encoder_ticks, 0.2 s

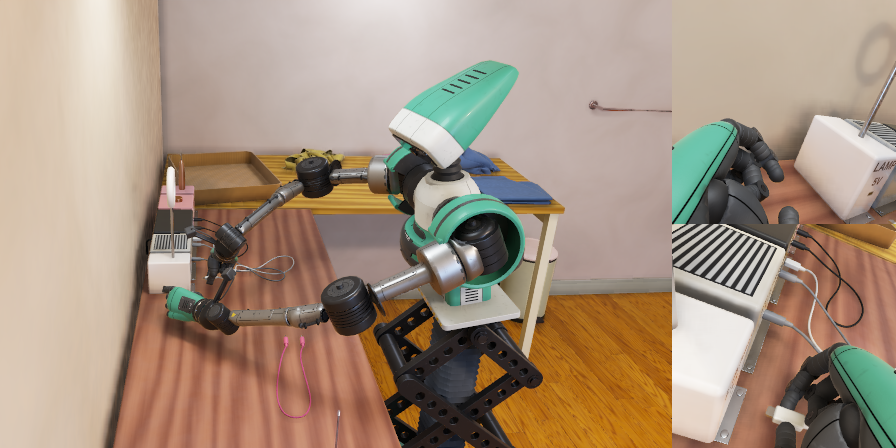R joints 87 37 -97 81 49 -98 152, 596 -281 22, 28 -4 -96, -14 -99 0, 1, tips 15 36 105, 19 58 109, 7 45 62, -10 44 55, -22 43 50. L joints 73 6 -92 44 20 17 111, 656 -152 51, -2 -90 -44, -95 16 -27, 12, tips 17 -28 107, 18 -66 108, 6 -43 74, -10 -41 66, -22 -39 59. Torso joints 217. Base. Camera 607 1370 893, -20 -90 -38, -98 18 7
3034,2465,947,2967,2605,935,3774,1,15,36,105,19,58,109,7,45,62,-10,44,55,-22,43,50,2881,2117,1000,2548,2279,2244,3310,12,17,-28,107,18,-66,108,6,-43,74,-10,-41,66,-22,-39,59,217,0,0,2048

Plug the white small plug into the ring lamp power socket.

3030,2477,939,2986,2623,923,3762,0,17,41,103,19,53,106,7,45,62,-10,43,56,-21,42,51,2880,2115,999,2545,2279,2245,3310,12,17,-27,107,18,-66,108,6,-44,74,-10,-41,66,-21,-39,59,217,0,0,2048
